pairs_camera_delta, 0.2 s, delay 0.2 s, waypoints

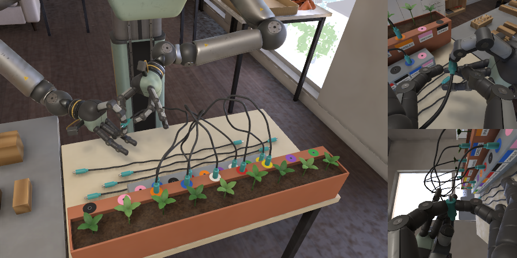R -186 -10 846, 92 28 -28, -6 80 59, 6, tips 0 -14 128, 23 78 145, 0 10 130, -23 78 145. L -179 -38 863, -37 84 -39, -92 -27 28, 28, tips 0 24 145, 23 -102 129, 0 -22 146, -23 -102 129. Base. Camera 711, 7 -76 -64

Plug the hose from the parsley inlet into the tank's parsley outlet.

R: position x=-1 y=+0 z=+0 grip=-6 thumb thumb_x=+0 thumb_y=+17 thumb_z=-12 index index_x=+0 index_y=+0 index_z=+0 middle middle_x=+0 middle_y=-27 middle_z=-20 | L: position x=-4 y=+10 z=-4 rotation rx=+0.0 ry=+0.0 rz=+0.1 grip=+1 thumb thumb_x=+0 thumb_y=+0 thumb_z=+0 index index_x=+0 index_y=+0 index_z=+0 middle middle_x=+0 middle_y=+0 middle_z=+0 ring ring_x=+0 ring_y=-1 ring_z=+0 | base forward=+0 left=+0 turn_left=+0.0
